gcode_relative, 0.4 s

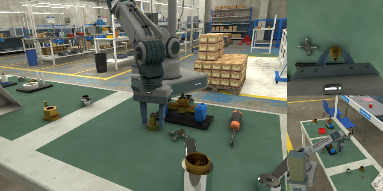R 455 -377 25, 0 0 -100, -84 -54 -1, 49. Base. Camera 964 -731 325, -80 51 -32, 54 84 -4

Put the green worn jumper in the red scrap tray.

G91 G1 X-0.2 Y28.0 Z67.7 A-8.0 B-2.4 C-3.4 S48.8
